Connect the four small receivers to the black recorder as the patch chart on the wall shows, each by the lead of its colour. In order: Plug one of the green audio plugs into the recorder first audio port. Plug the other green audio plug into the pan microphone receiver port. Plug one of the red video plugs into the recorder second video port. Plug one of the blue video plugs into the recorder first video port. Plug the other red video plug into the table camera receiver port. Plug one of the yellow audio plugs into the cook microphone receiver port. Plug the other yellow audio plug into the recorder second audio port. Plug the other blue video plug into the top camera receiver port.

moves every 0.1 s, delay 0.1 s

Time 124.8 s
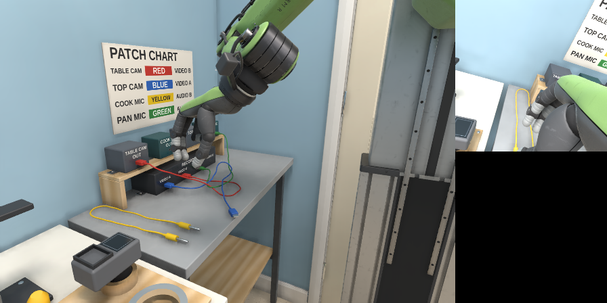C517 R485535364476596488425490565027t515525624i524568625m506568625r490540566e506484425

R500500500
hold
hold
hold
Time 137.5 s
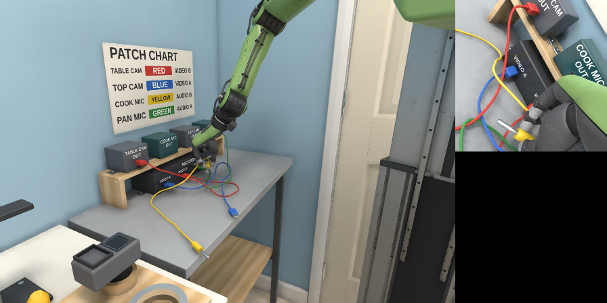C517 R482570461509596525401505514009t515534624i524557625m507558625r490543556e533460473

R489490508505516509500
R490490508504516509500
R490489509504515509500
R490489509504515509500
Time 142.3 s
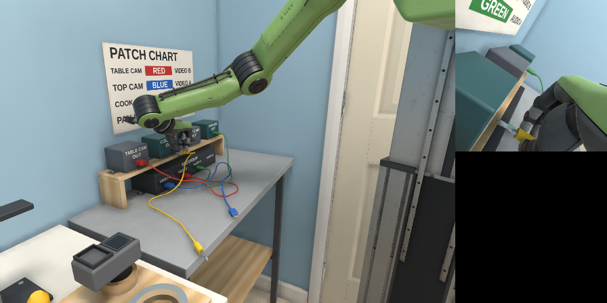C517 R462559461511594531542467585009t515534624i524557625m507558625r490543556e516499434

R496499502500500501500
R496499502499500501500
R497500502
hold
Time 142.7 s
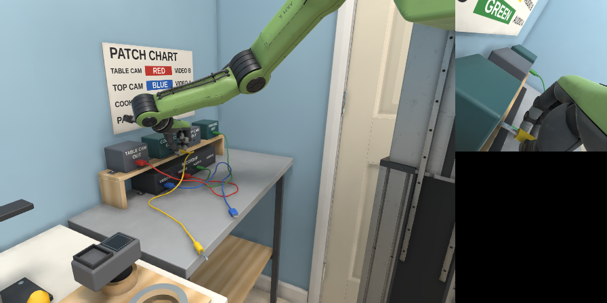C517 R461559462510595531542468585009t514534624i524557625m507558625r490543556e515498433

hold
R499500500
hold
hold
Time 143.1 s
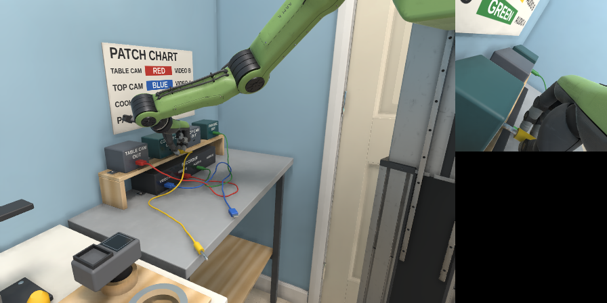C517 R461559462510595531542468585009t515534624i524558625m507558625r490543556e515498433

R499499500
R497499501
R496500502499500501500
R495500503
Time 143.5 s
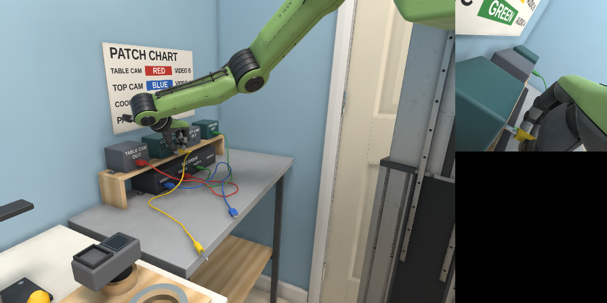C517 R460559462510595530542469585009t515534624i524558625m507558625r490543556e514498433

R495499503
R494499503499500501500
R497500501
R500500500t502512497i499494498m499495498
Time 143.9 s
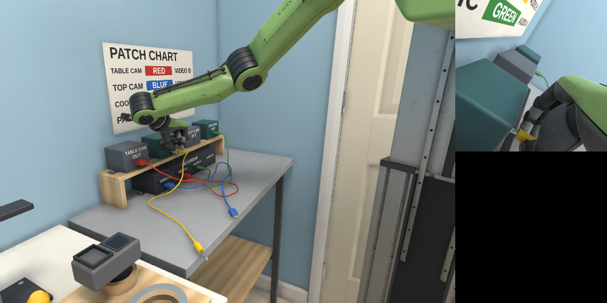C517 R458559463509595529543470585009t515534624i524558625m507558625r490543556e513497432

R501500500501499500500t500504499i499498499m500498499
Rt500499500i500501500m500501500
R501499500500500500500t500498500i500502500m500502500
Rt500497500i500503500m500504500
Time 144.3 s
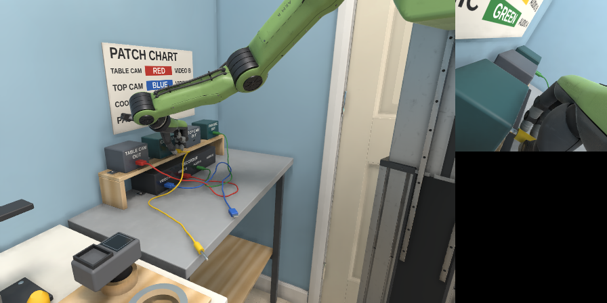C517 R458559463509595530542469585012t515532625i524559626m507559625r490543556e513497433

R500500500t500496500i500504500m500505500
hold
Rt500499500i500503500r500498504
R502500499r500499505
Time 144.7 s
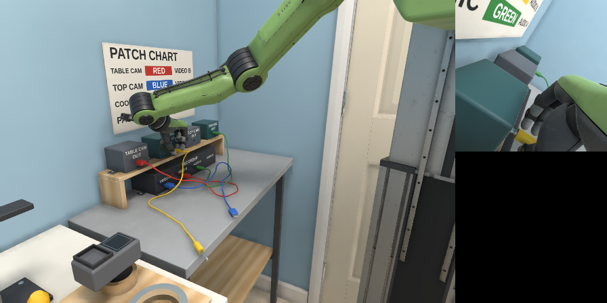C517 R458559463509595529542470585020t515528625i524563626m507564625r490543556e513497432

R508501495501501500500r500499505
R514502491502501499500r500499506
R517503490503501499500
R517502491503502499500r500499504
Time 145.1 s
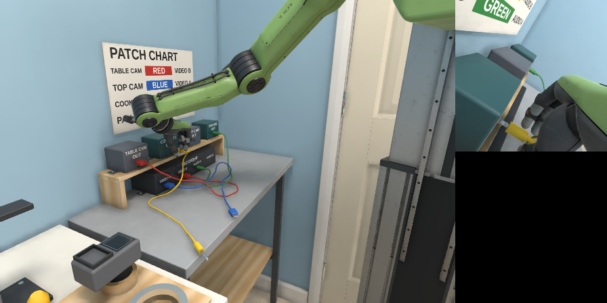C517 R463560460510594532543467584020t515529625i524564625m507564625r490540564e517499433

R510501495
hold
Rm499500500
R500500499t500507499i500495500m499495500
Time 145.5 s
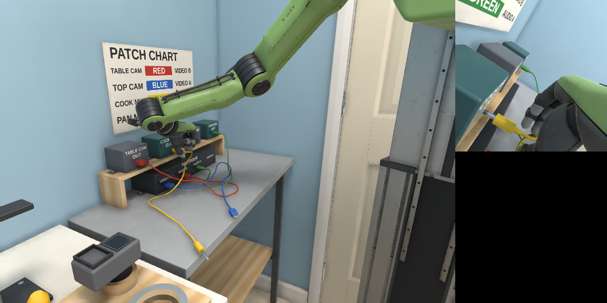C517 R466560459511594533544465583020t515529625i524564625m507564625r490540566e518500434

hold
Rt500506500i500494500
R500500500t500504500i499494500m500495500
Rt500503500i500494500m500495500
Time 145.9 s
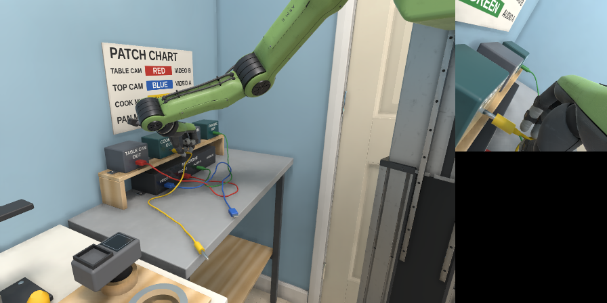C517 R466560459511594533544465583008t515536625i524558626m506559625r490540566e518500434

Rt500505500i500494500m500495500
Rt500505500i500494500m500494500
Rt500506500i500493499m500494499
R499499501t500508499i499498499m500493499
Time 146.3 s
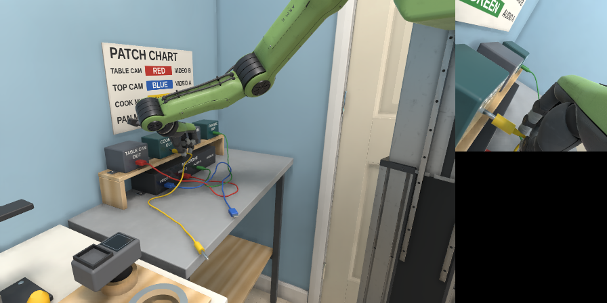C517 R466560459511594533544465583002t515537625i525553627m506555627r490540566e518500434

R498499501t500504499m500492499
R496499501t500506498i499496499m500496498
R495500502499500501500t501512496i499493497m500494496r500500499
R493500504t502519494i498491497m499493495r500500497
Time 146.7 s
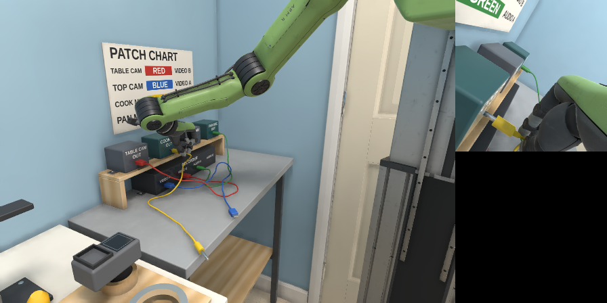C517 R465560459511594533544466583000t514537626i525551626m507553627r490540566e517500433

R491499505499500501500t502521493i497489496m499491495
R489499506499500501500r500500497
R487500507498499502500r500500497
R485500507498499502500
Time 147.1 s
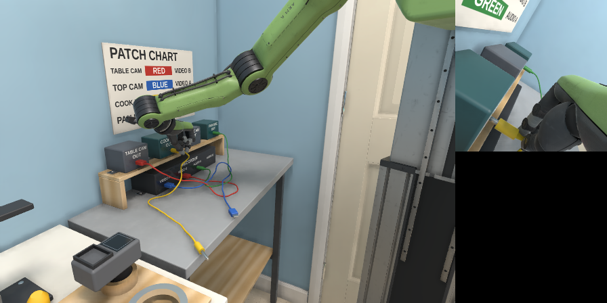C517 R463559461511594531545467583000t513540625i525549625m507552626r490540562e515499433

R484500506498499502500r500500497
R486500505r500501497
hold
Rr500501497
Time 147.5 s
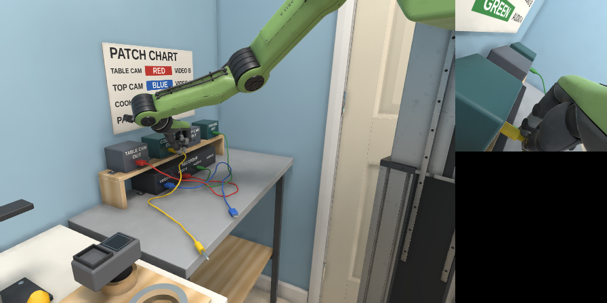C517 R461559462510595530545469584000t513540625i525549625m507552626r490541558e513498432

Rr500501498
hold
R493500501t503515495i497494498m499494497
R498500498501499501500t503503498i499503500m500503499r500499504
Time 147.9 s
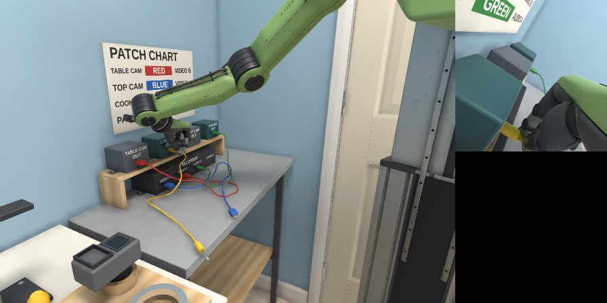C517 R461559463510595530545469584000t513540625i525549625m507552626r490542557e513498432

R500500496501500500500t502490499i500513500m500512499r500499505
R500500497t502485500i500516501m500515500r500499505
R501495498502497501500t503483500i500513498m500515500r500499506
R505489499504493503500t501491500i499510499m500507500
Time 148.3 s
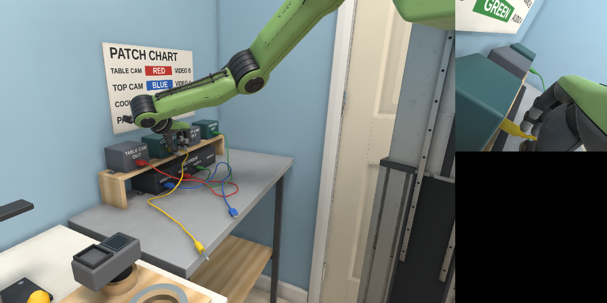C517 R461559461509594532543467584022t515528624i524564626m506567625r490540563e515499433

R507486499504489504500t500497500m500502500
R506487499503485503500m500499500
R503490498501483501500t500501500
R500494496500483499500t500501500
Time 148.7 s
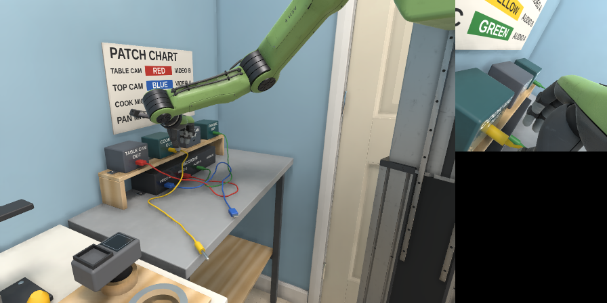C517 R463553461498593537526465590028t515525624i523568625m506568625r490540566e524498444

R497496496499483498500i500499500
R497497495499483497500
R497497494499483497500
R498498493499483496500
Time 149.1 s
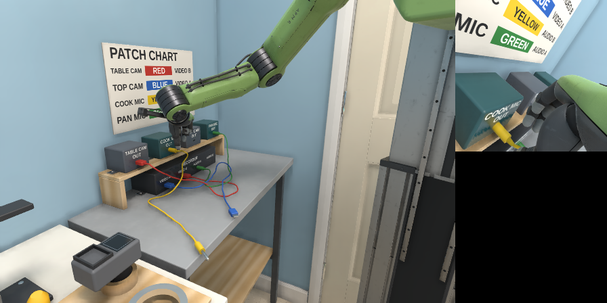C517 R461552459492594534501465594027t515526624i523568625m506568625r490540566e528494450

R498499492499483496500
R499499490499482496500
R501499489499483496500
R502499488499483495500
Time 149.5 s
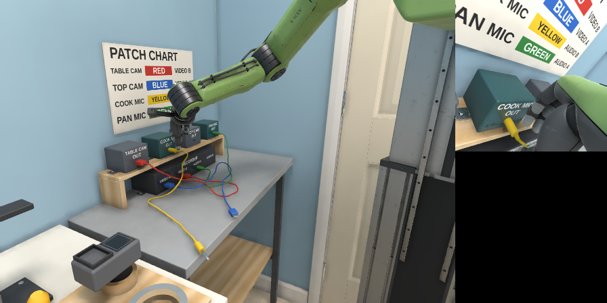C517 R461551454489595531474467591027t515526624i523567625m506568625r490540566e532491456

R503499487499483495500
R504500486499483495500
R505500484499483495500
R506500483499484495500
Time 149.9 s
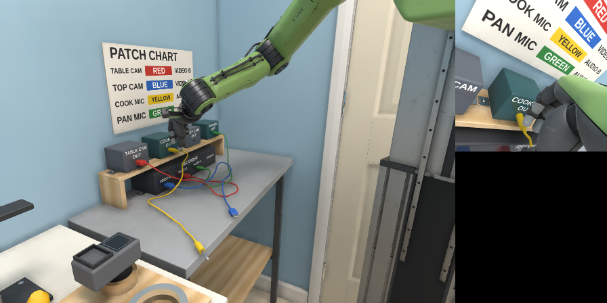C517 R462551449489595528452470582027t515526624i523567625m506568625r490540566e534487459

R507500483499484495500
R509500482499483494500
R511501481499483494500
R512501481499483494500
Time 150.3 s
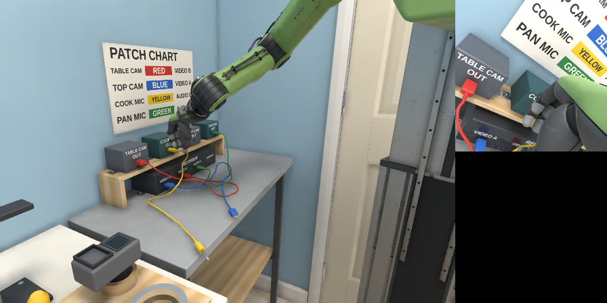C517 R467551441490597524428477566027t515526624i523567625m506568625r490540566e536482464

R513501480499483494500
R515501480499484494500
R517500479499484494500
R518500479499484494500
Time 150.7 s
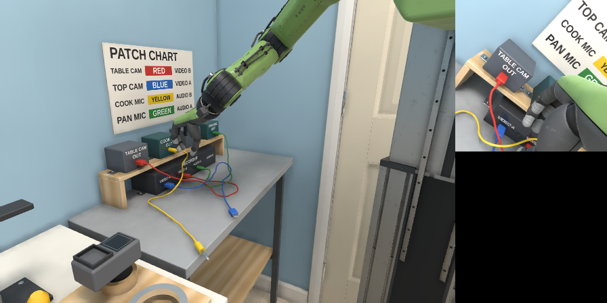C517 R472551433493597521414483548027t515526624i523567625m506568625r490540566e537479467

R519501479498483494500
R521500478498483494500
R523499478498484494500
R524500479498484494500
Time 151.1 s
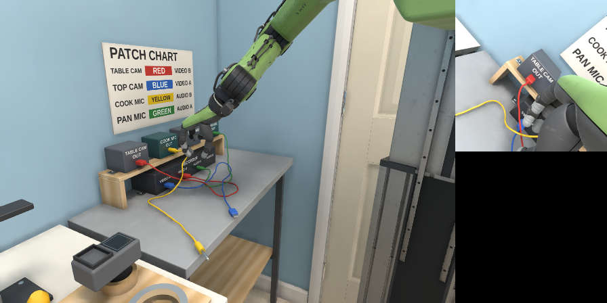C517 R482550423497598518403493522027t515526624i523567625m506568625r490540566e537473470

R520500484498487495500
R510500492
hold
hold
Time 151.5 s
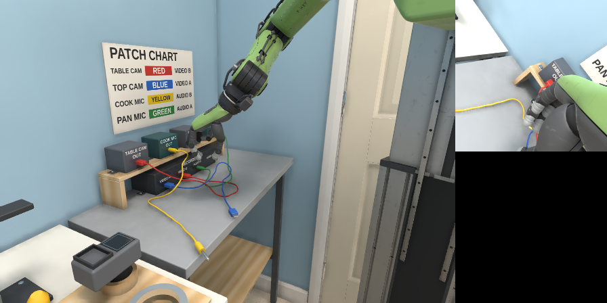C517 R487550418499599516401498511027t515526624i523567625m506568625r490540566e537471471

hold
hold
R501500500
R501500500
R501500500
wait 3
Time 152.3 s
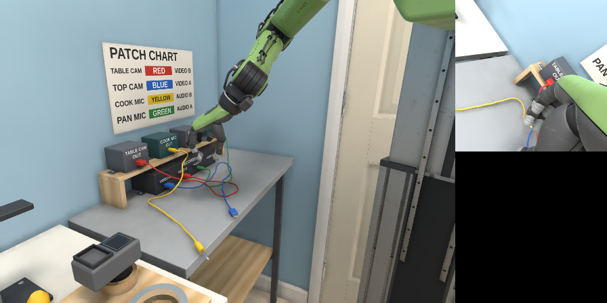C517 R487550418500599516401498511027t515526624i523567625m506568625r490540566e538471471

B500500509
B500500526
R500500499 B500500544
R499500498 B500500557
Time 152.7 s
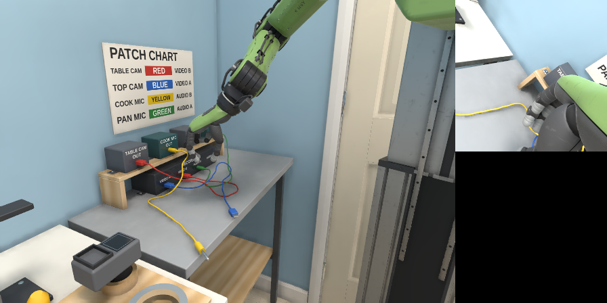C517 R485550410499599515400498504027t515526624i523567625m506568625r490540566e531471466

B500500563
R500500499 B500500564
R501500499500499500500 B500500559
R501500500 B500500548
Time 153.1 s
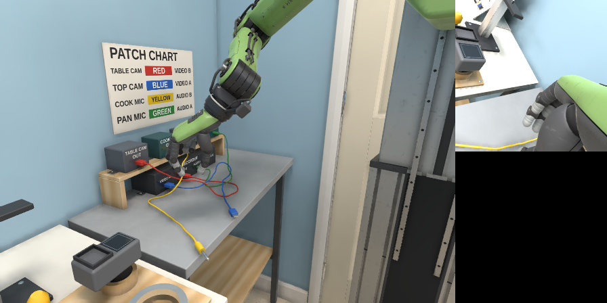C517 R479550387496599515401498485027t515526624i523567625m506568625r490540566e515471451

R500500501500500500500 B500500532
R500500501 B500500514
R501500502
hold
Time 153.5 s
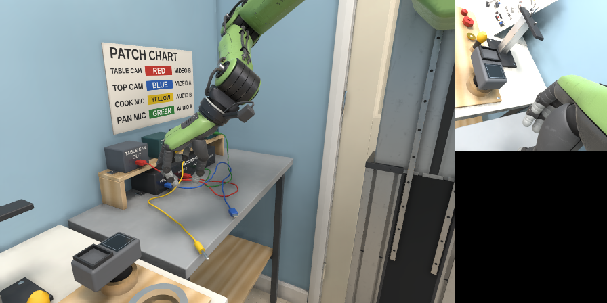C517 R479551380495599515402498479027t515526624i523567625m506568625r490540566e510471446

R500499500
hold
hold
hold
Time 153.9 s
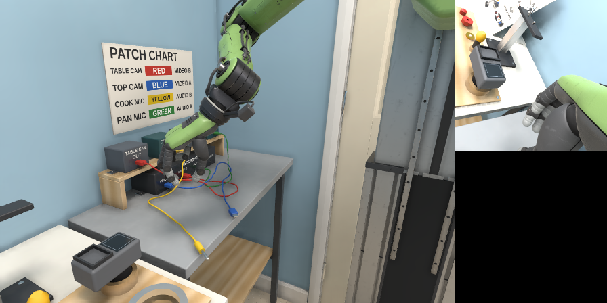C517 R479550380495599515402498479027t515526624i523567625m506568625r490540566e510471446

hold
R500501500
R500506500e500506500
R500511500e499511500
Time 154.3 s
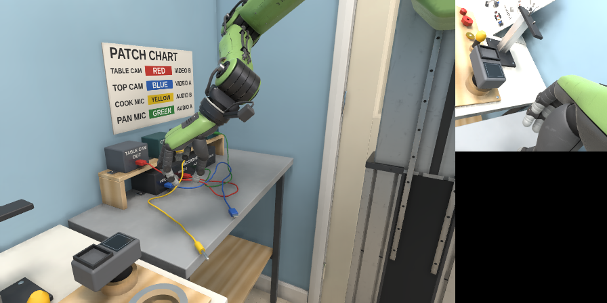C517 R479551380495599515402498479027t515526624i523567625m506568625r490540566e510472446

R500511500e498511500
Re498505500
R501501500
hold
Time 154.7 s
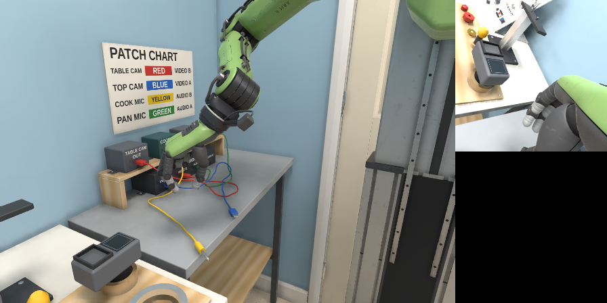C517 R479554380495599515402498479027t515526624i523567625m506568625r490540566e510474446

hold
hold
R501515499500493497500
R503530498499486495500
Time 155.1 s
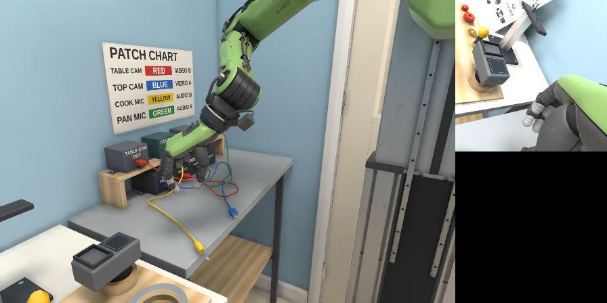C517 R479557380496599515403500475027t515526624i523567625m506568625r490540566e512476446

R504534498498484495500
R505532497497484496500
R507531497497484498500
R507527498497485499500
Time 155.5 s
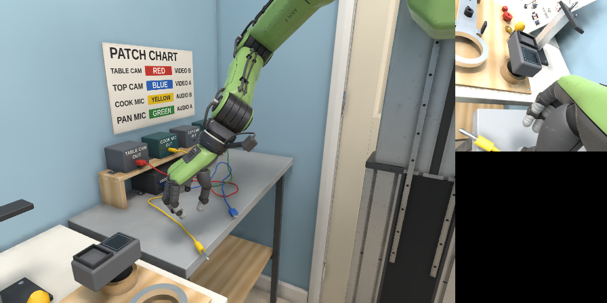C517 R481570379499599512411504455027t515526624i523567625m506568625r490540566e519483447

R505516499498491500500
R502505500499497500500
hold
hold
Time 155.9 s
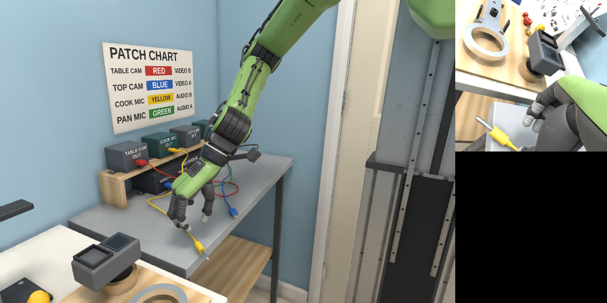C517 R483576379498600509417504445027t515526624i523567625m506568625r490540566e525487448

hold
hold
hold
R500499499
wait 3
R503512494496504499500
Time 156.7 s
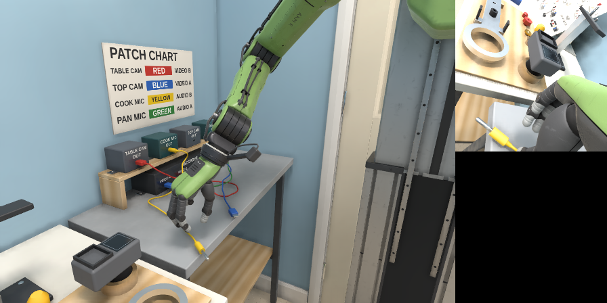C517 R483576379498600509417504445027t515526624i523567625m506568625r490540566e525487448

R506523489492507497500
R506524490493506497500
R504519493496503499500
R502515496
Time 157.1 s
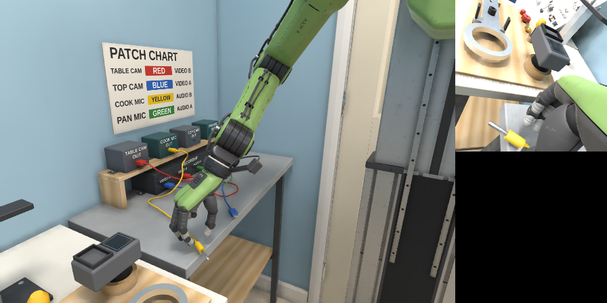C517 R485584375502600501413502451027t515526624i523567625m506568625r490540566e535498443

R500511499
R499505500500501500500
hold
Rt500504500i501497501m500497501
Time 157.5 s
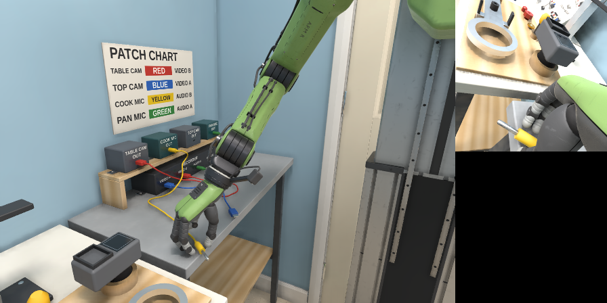C517 R485587374502600500412502452026t515526624i523566625m506567624r490540566e536500442

hold
Rt500504500i500497501m500496501
Rt500504500i500495500m500495500
R503503502t500504500i500495500m500495500
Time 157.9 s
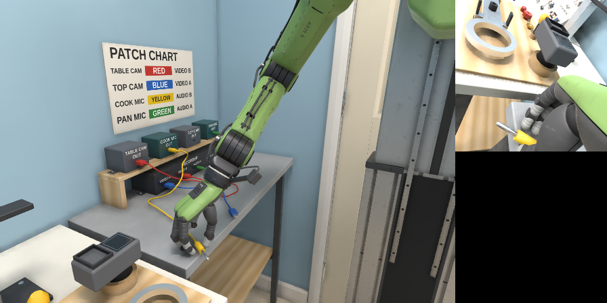C517 R485587374502600500412501452019t515529624i524563625m506564625r490540566e536500442

Rt500504500i500494500m500495500
Rt500504500i500494500m500495500
Rt500499500i500494500m500495500
Rt500504499i500497499m500499499
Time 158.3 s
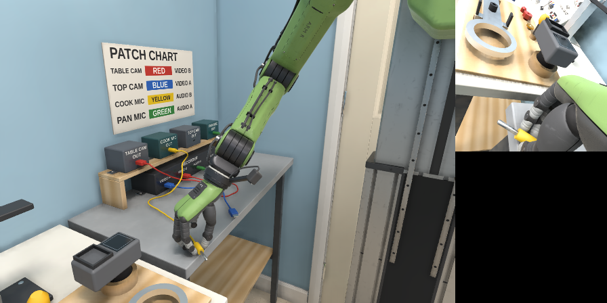C517 R485587374502600499412501452011t515532625i524558626m506558626r490540566e536500441

Rt501510497i499496498m500497498r500501498
Rt501517495i498495497m500496497r500500497
Ri498494497
Ri499492497m499493497r500500497
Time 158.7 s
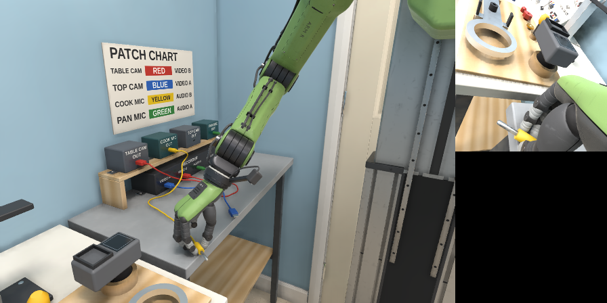C517 R485587373502600499412501452009t515534624i524558626m507558625r490540563e536500441

R499502508500500499500r500500497
R494499516498501499500
R488493522498504498500r500501497
R484486523499508498500
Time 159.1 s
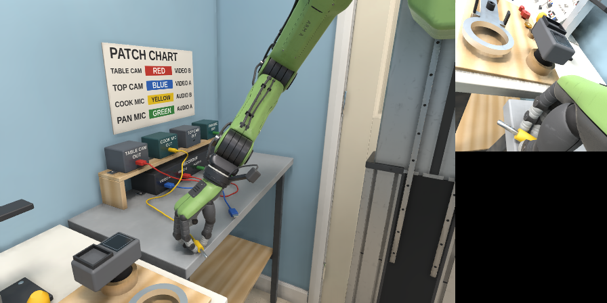C517 R484587376502600498412501453009t515534624i524557625m506558625r490540560e534498443

R484481520500512497500
R486480515501515498500r500501498
R488480510501517499500
R490482505500518500500
